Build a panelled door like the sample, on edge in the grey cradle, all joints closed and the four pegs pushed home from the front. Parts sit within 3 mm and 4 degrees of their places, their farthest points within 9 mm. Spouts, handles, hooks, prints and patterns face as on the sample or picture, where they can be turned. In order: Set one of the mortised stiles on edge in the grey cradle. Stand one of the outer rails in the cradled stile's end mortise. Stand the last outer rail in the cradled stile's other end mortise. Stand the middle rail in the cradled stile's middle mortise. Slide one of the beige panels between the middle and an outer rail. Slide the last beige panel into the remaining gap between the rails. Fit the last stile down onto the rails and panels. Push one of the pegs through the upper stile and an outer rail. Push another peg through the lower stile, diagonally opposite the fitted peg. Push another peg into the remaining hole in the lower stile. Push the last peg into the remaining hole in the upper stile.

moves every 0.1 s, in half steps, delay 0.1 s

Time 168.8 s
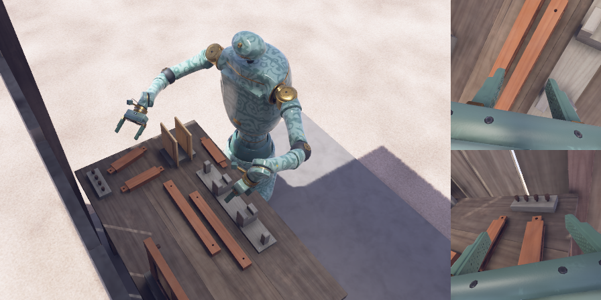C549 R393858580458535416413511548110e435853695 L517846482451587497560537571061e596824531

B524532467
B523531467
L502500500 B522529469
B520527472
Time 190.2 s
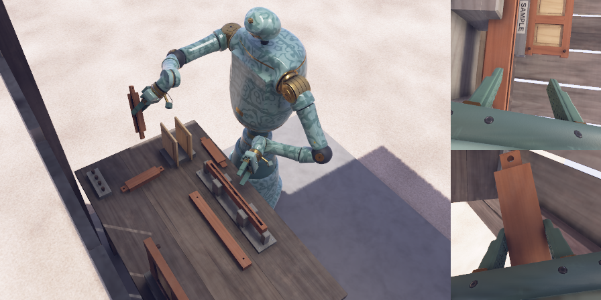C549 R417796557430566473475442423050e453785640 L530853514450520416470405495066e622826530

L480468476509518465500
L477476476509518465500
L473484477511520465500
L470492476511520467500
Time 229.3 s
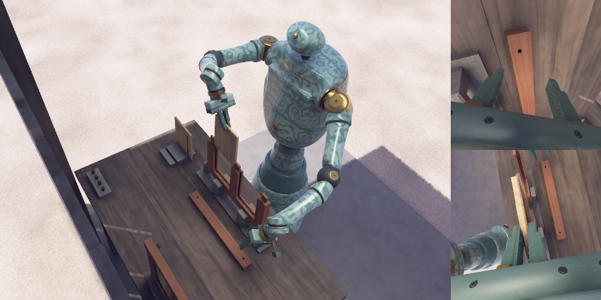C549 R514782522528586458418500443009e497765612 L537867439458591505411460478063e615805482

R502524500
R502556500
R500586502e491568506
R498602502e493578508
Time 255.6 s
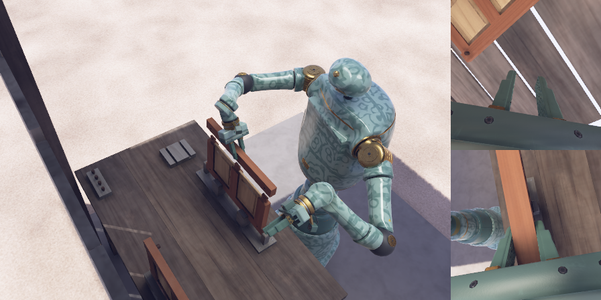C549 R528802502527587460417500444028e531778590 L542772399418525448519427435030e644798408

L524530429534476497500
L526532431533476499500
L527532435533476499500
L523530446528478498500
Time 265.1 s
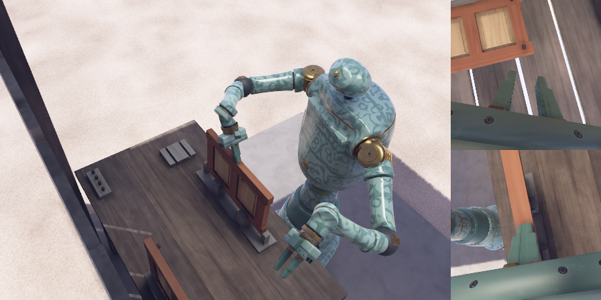C549 R527810503526587459417498444000e532784592 L550784375436552443539458418030e646796407

R505534495504500501500
R504536491
R506538489
R506536489
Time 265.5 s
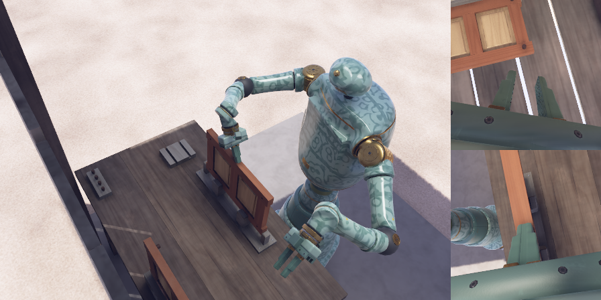C549 R527810502525588459417497444000e532785591 L551784375436551443539458418030e646796407

R506536489504500499500
hold
hold
R508538488
R510538488
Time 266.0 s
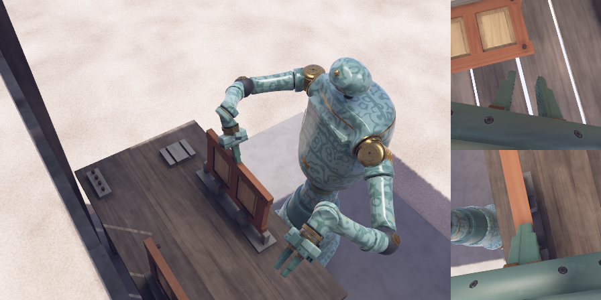C549 R527810502524588459417497444000e532784591 L551784376436551443539458418030e646796407

hold
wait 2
R505518493502500500500
R502500500500500500540
R500490500498500500540
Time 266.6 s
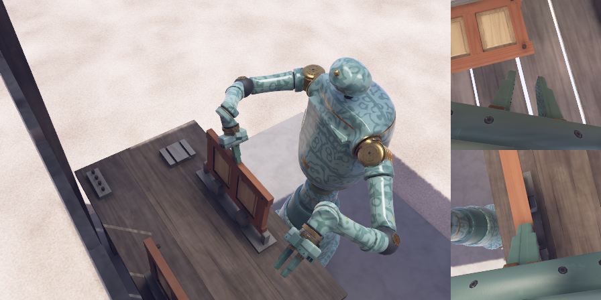C549 R527810502524588460417497445000e532784591 L551784375436551443539458418030e646796407

R500482502498500498540
R501484504500500500514
R500494502500500500500
R502500500
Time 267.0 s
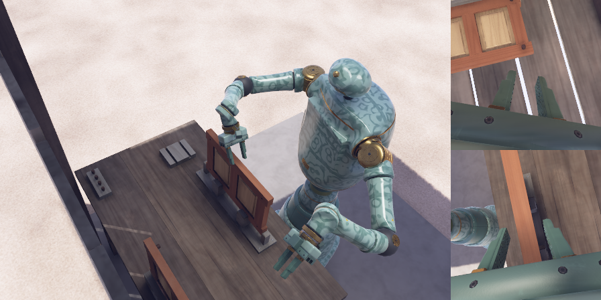C549 R527808502524588459417497444050e531783591 L551784375436551443539458418030e646796407

R502504500
R502524502500500498500
R502548502501500496500
R502554502501500496500
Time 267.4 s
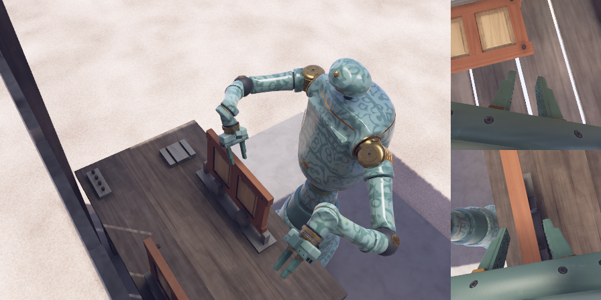C549 R527810502525588459417497444050e532784592 L550784375436552443539458418030e646796407

R502546500499498496500
R502526502
hold
hold
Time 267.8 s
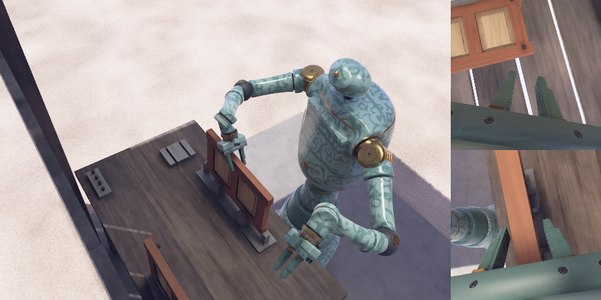C549 R527819502527587459417500444050e533790592 L550784375436552443539458418030e646796407

R500500500500500500460
R500500500500500500460
R500500500500500500464
hold
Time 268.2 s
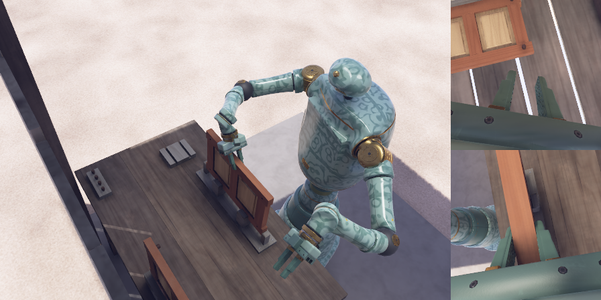C549 R527819502527587459417500444028e533790592 L550784375436552443539458418030e646796407

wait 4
R500500500
R500502500
hold
hold
hold
R500502498500500500518
hold
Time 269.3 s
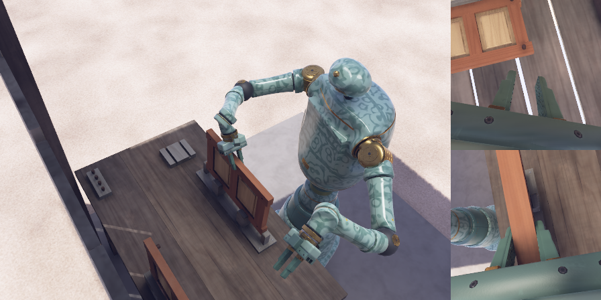C549 R527819502527587459417500444030e533790592 L550784375436552443539458418030e646796407

R500500500
hold
R500496502
R497486507
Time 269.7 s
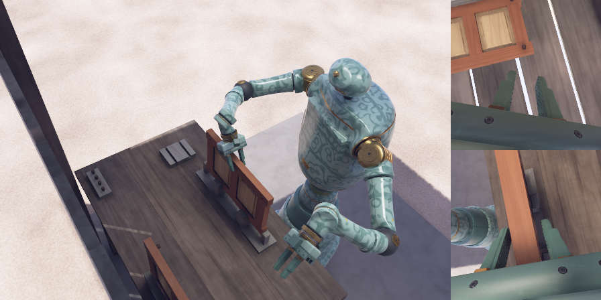C549 R527819502528587459417500444046e533790592 L550784375436552443539458418030e646796407

R493472514
R487456523
R484444528498502500500
R487448527498506500500
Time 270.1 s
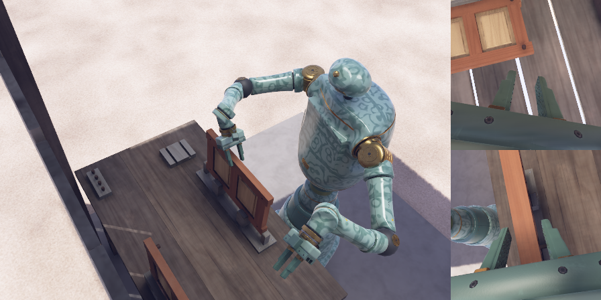C549 R525811506527587459417499444046e532785595 L550784375436552443539458418030e646796407

R497456523500510500504
R510468518500518500500
R519476514500528500500
R524480517500536500500
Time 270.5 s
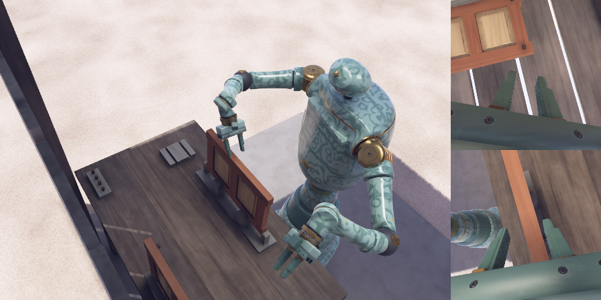C549 R525805510523587456412499453050e531782599 L550785375436552443539458418030e646796407

R527478521500540498500
R529476522500540498500
R529476520502538500500
R527478519502536500500e503478526
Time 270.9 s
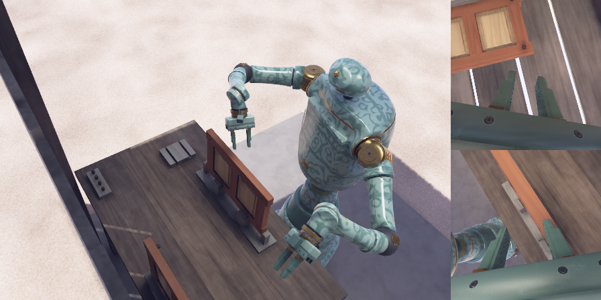C549 R531800514509587451402499479050e532778608 L550784375436552443539458418030e646796407

R524482517500532500500
R517486513500524498500
R512490508500516498500
hold
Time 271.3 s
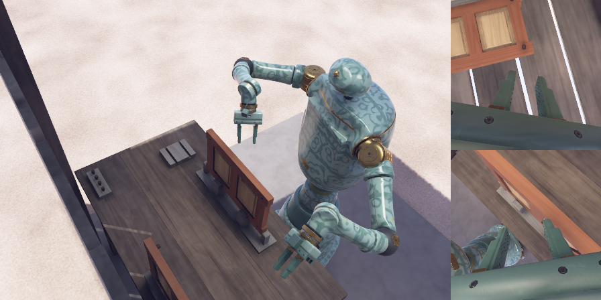C549 R535796517499587450400499500050e533774613 L550784375436552443539458418030e646796407

R502498502500502500500
hold
hold
B501500499
B502499496
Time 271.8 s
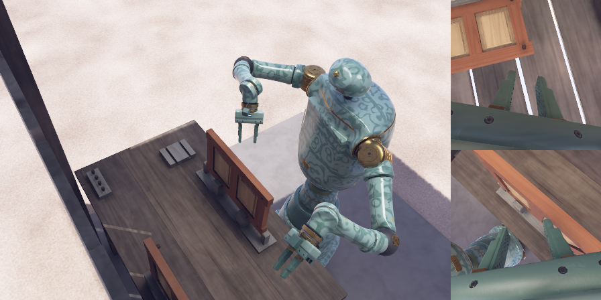C549 R535796517498587450400499502050e533773613 L550784375436552443539458418030e646796407

B504497492
B507496487
B510495482
B513493478
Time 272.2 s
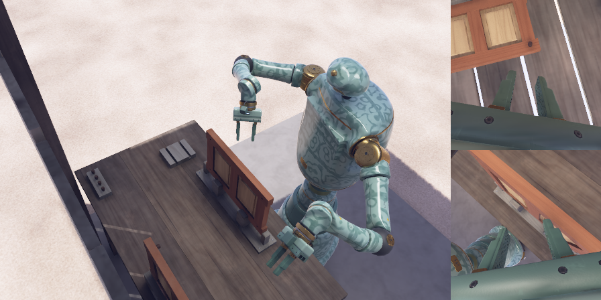C549 R532796520497587450400499505050e532773616 L544784378435551445537458417030e641796408

B515492474
B517491470
B519490466
B521488462
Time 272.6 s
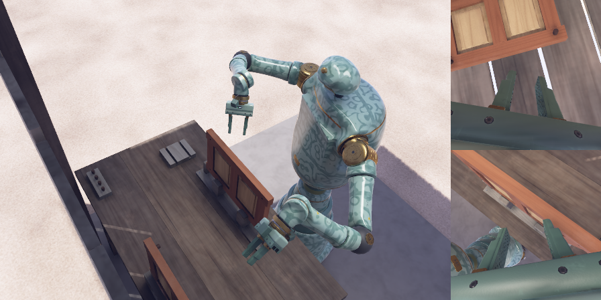C549 R522796532492587451401499514050e531773627 L520784389430552451529458414030e619796410

B522487459
B524486456
B526485454
B527485452
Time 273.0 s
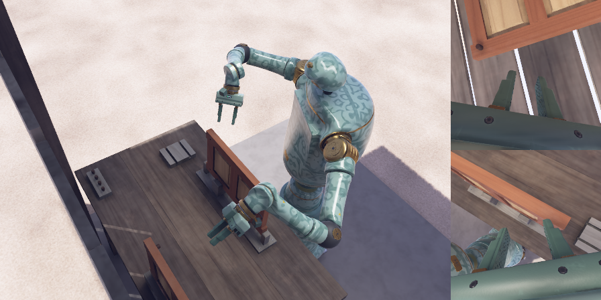C549 R512796546487587452403499525050e531773639 L495784404425552459520458412030e599796414

B528484449
B529484448
B529483447
B530482445
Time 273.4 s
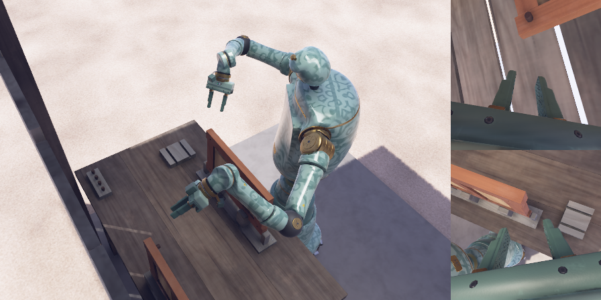C549 R500796568480587454408499539050e533773656 L462785430420552470507458410030e567796424

B530482445
B530483446
B529483447
B529483446
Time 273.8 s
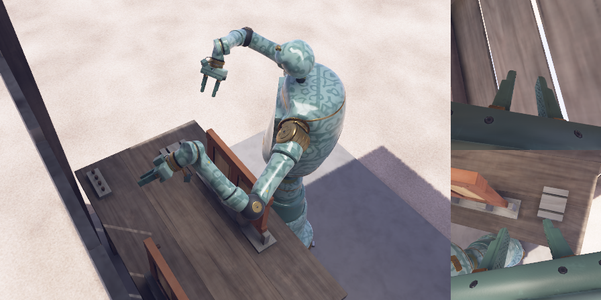C549 R491796596472587458416499554050e540773679 L429785466416552485490458410030e528796444

B529484448
B528484449
B527485452
B525485454
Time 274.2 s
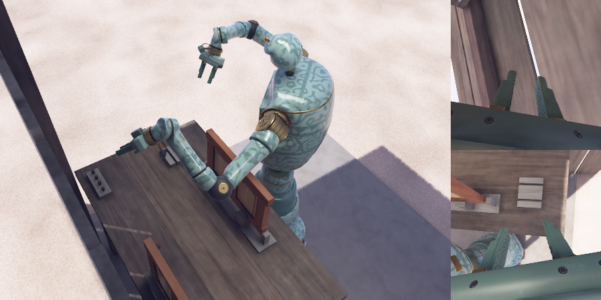C549 R487796617467587462424499565050e546773691 L409785497415552496479458412030e507796459

B524486456
B522487460
B521489463
B519490466
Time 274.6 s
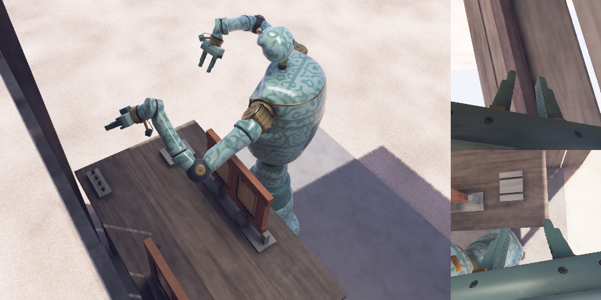C549 R487796637463587467433499574050e554773704 L395784528415552506468458415030e486796479

B516491470
B514492474
B512493478
B510495483
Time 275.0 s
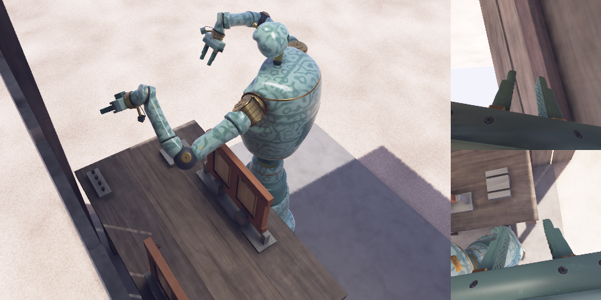C549 R488796651460587470439499579050e561773713 L387784550415552514461458418030e473796495

B508496487
B505498492
hold
hold
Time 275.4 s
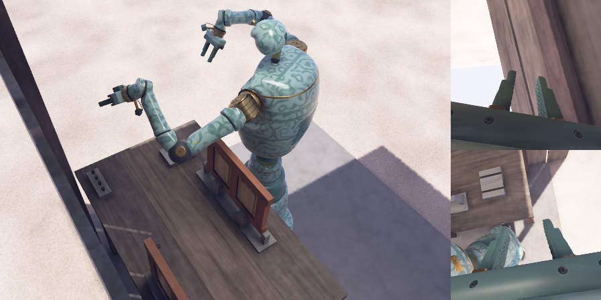C549 R488796657459587471442499581050e564773716 L384785559416552516458458420030e467796502

hold
hold
hold
L514498491497498495500
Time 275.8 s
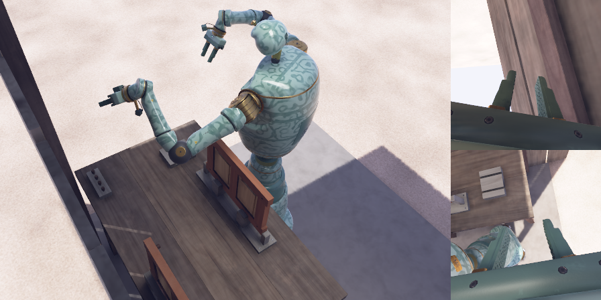C549 R488796656459587471442499581050e564773716 L384785559416552516458458419030e468796502

L530500477493496487500
L550506455490490480500
L564518435488484472500
L564538419490480471500
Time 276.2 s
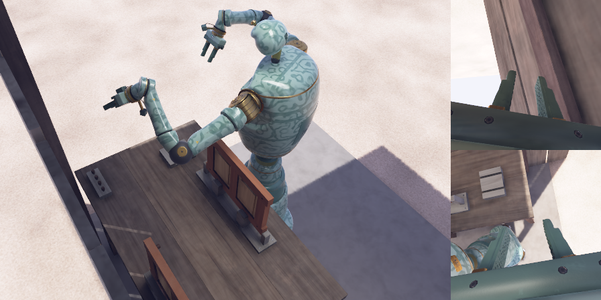C549 R488796656459587471442499581050e564773716 L393786550423563507458458419030e470790496

L557554412495476475500
L543568415498474480500
L528576422501472485500e571350442
L516588431506474489500e549382473
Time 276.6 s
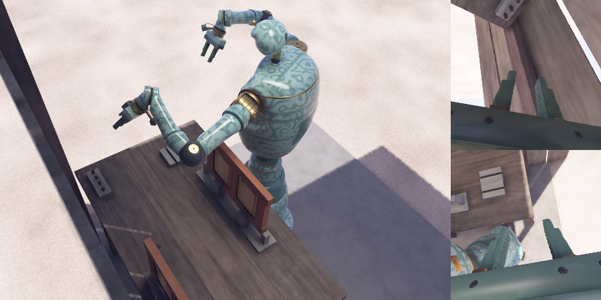C549 R488796656459587471442499581050e564773716 L401798535432573494465461415030e480776483

L504596434510474492500
L492602442510476492500
L484606452511478494500
L476610464513480493500
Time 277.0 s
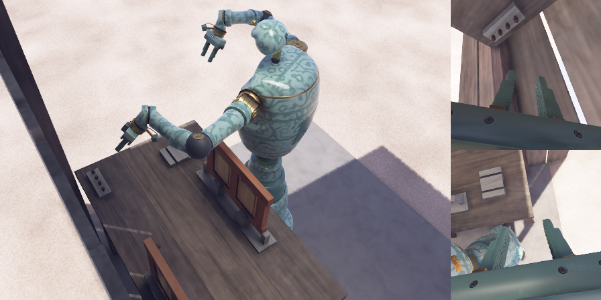C549 R489796656459587471442499581050e564773716 L401819522438578487479469407030e487761480

L471610471515482493500
L465610481517482492500
L459608488517484494500
L453606498517488494500
